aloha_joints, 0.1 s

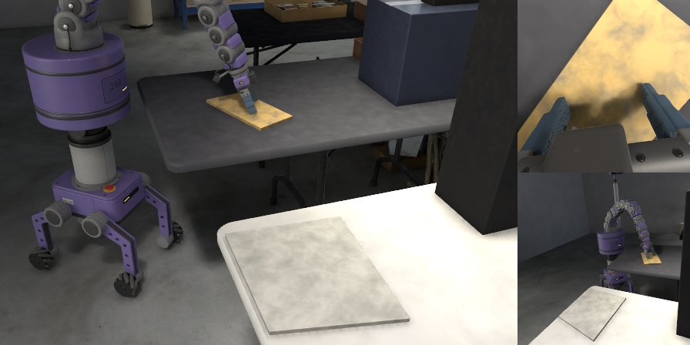R joints -14 20 1 24 24 1 -31, 621 156 29, 34 12 -93, 34 -94 0, 94. Torso joints 56. Base. Camera 1236 -1427 780, -30 80 -52, 93 36 2
[-0.249, 0.342, 0.013, 0.419, 0.425, 0.025, -0.538, 1.00, 0.056, 0.000, 0.000, 0.000]

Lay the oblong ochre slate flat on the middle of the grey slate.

[-0.223, 0.332, 0.075, 0.450, 0.379, 0.002, -0.588, 1.00, 0.055, 0.000, 0.000, 0.000]
